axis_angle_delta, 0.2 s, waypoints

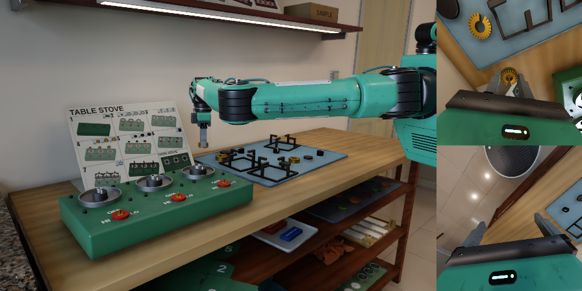R 341 -198 296, 0 0 -100, 28 96 0, 110. L 584 600 98, 0 0 -100, -97 24 0, 37. Base. Camera -522 961 381, 91 -35 -24, -36 -93 0

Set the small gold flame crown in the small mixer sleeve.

right position: 0.0 0.0 0.0; rotation: 0.82 -0.55 -0.13 0.1
left position: -3.6 4.1 1.1; rotation: 0.00 0.00 1.00 12.5; gripper: 2.7
base: 0.0 0.0 0.0
